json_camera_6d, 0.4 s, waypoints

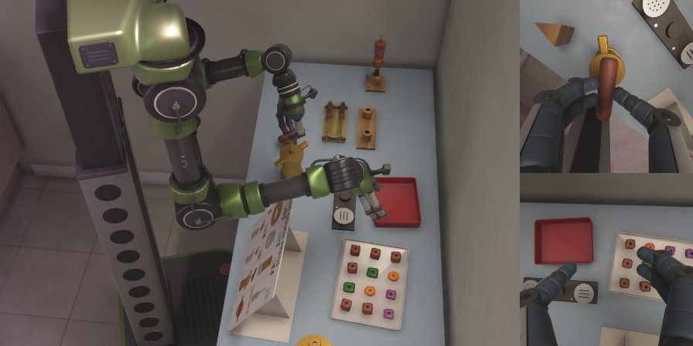R 308 72 1843, 53 54 66, 1 77 -64, 74, tips 0 -46 145, 12 45 147, -12 45 146. L 89 -113 2001, 4 63 77, 49 66 -56, 13, tips 0 15 143, 12 -15 146, -12 -15 145. Base. Camera 2409, -3 -64 -76
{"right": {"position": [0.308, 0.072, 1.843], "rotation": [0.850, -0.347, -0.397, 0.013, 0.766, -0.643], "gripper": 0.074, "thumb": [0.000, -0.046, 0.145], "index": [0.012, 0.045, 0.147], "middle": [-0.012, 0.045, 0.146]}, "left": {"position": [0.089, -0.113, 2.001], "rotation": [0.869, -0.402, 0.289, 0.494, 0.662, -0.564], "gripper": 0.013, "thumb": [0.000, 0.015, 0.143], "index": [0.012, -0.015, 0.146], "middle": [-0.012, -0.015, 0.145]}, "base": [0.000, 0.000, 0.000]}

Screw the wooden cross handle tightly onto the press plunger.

{"right": {"position": [0.308, 0.072, 1.843], "rotation": [0.850, -0.347, -0.396, 0.013, 0.766, -0.643], "gripper": 0.074, "thumb": [0.000, -0.046, 0.145], "index": [0.012, 0.045, 0.147], "middle": [-0.012, 0.046, 0.146]}, "left": {"position": [0.090, -0.115, 1.998], "rotation": [0.998, -0.069, 0.009, 0.058, 0.765, -0.641], "gripper": 0.000, "thumb": [0.000, -0.015, 0.127], "index": [0.012, 0.009, 0.135], "middle": [-0.012, 0.009, 0.134]}, "base": [0.000, 0.000, 0.000]}
